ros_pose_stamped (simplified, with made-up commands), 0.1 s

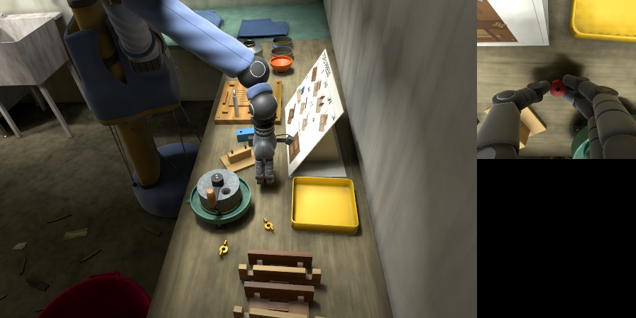R 427 -879 33, 0 0 -100, -33 -94 0, 22, tips 0 -23 176, 15 21 178, -15 22 178. Base. Camera 257 -1622 796, 8 74 -67, 98 -19 -9
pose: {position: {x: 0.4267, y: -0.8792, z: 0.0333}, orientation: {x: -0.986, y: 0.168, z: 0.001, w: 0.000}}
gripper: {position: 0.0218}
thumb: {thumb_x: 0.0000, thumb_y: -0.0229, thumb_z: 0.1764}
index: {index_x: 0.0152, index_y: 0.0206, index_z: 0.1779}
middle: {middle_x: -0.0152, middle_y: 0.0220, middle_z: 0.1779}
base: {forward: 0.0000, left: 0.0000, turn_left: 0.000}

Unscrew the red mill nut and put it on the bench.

pose: {position: {x: 0.4263, y: -0.8788, z: 0.0216}, orientation: {x: -0.986, y: 0.168, z: -0.001, w: 0.000}}
gripper: {position: 0.0068}
thumb: {thumb_x: 0.0000, thumb_y: -0.0134, thumb_z: 0.1733}
index: {index_x: 0.0152, index_y: 0.0152, index_z: 0.1763}
middle: {middle_x: -0.0152, middle_y: 0.0153, middle_z: 0.1760}
base: {forward: 0.0000, left: 0.0002, turn_left: 0.000}
